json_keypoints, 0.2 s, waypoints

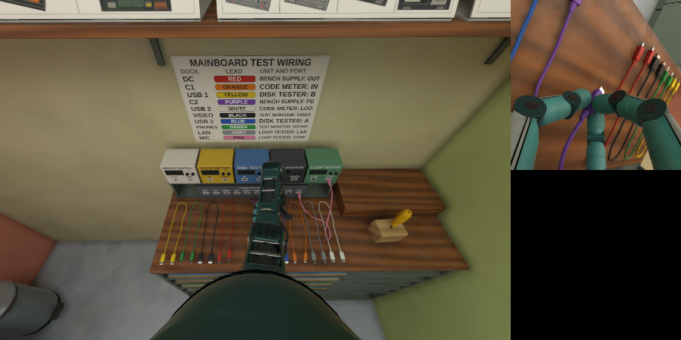R 470 -10 73, -39 48 -79, 3 86 50, 6, tips 0 -14 152, 5 3 148, -12 7 152. Base. Head 0 50. Camera 107 0 837, 64 0 -77, 0 -100 0
{"arm": {"points": [516.6, -67.5, 167.3, 469.5, -21.6, 66.1, 470.4, 0.7, 79.1], "thumb": [0.0, -14.4, 151.8], "index": [4.6, 2.7, 147.8], "middle": [-12.1, 7.0, 152.1]}, "base": [0.0, 0.0, 0.000], "head": [0.001, 0.873]}

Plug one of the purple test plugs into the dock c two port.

{"arm": {"points": [522.8, -63.4, 177.5, 499.4, 6.5, 82.2, 504.2, 21.7, 94.3], "thumb": [0.0, -7.9, 148.8], "index": [5.8, 3.2, 148.3], "middle": [-6.2, 2.6, 148.6]}, "head": [0.000, 0.871]}
